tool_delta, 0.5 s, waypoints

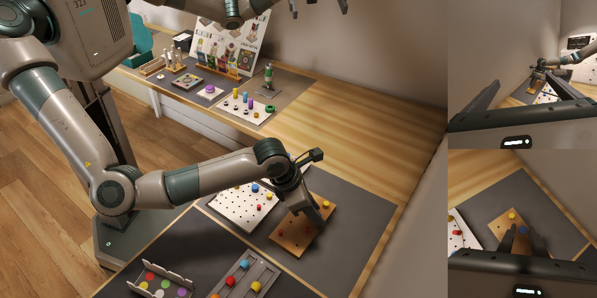R 199 683 477, 50 86 3, 6 0 -100, 36. L 258 315 923, -4 19 -98, -100 4 5, 128. Camera 719, -5 67 74, 100 7 0

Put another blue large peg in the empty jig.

R500500500500500500470 L500500500
